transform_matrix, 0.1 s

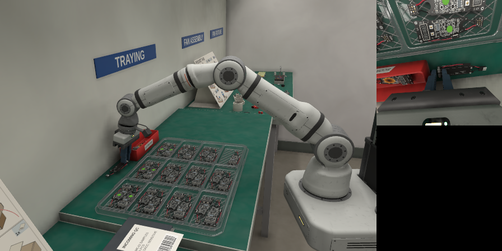R 771 -138 897, 18 -7 -98, 36 93 0, 14. Base. Camera 490 873 1410, 3 -93 -35, -100 -2 -3
matrix: -0.916 0.357 0.182 0.771 0.350 0.934 -0.068 -0.138 -0.194 0.001 -0.981 0.897; gripper: 0.014
base: 0.000 0.000 0.000

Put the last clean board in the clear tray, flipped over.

matrix: -0.916 0.357 0.182 0.771 0.350 0.934 -0.069 -0.138 -0.194 0.001 -0.981 0.899
